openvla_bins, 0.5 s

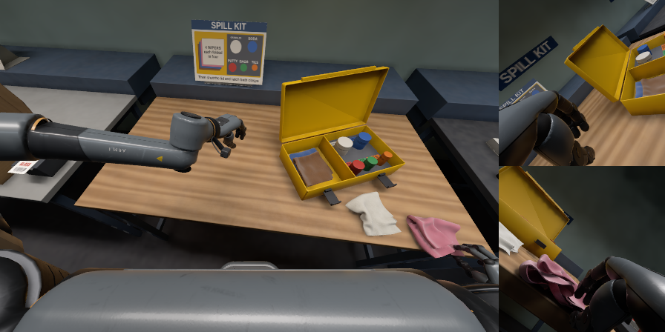R 717 299 565, 8 -16 98, 8 -98 -17, 19, tips 17 29 123, 25 65 125, 6 64 124, -13 40 67. L -44 -89 574, 13 36 92, -51 82 -25, 23, tips 17 -27 124, 25 -67 125, 6 -66 124, -13 -40 67. Base. Head 0 55. Camera 656, 0 -57 -82

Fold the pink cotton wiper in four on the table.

129 120 127 128 128 128 51 128 128 128 128 128 128 128 128 128 128 128 128 128 128 128 128 128 128 62 128 128 128 128 128 128 128 128 128 128 128 128 128 128 128 128 128
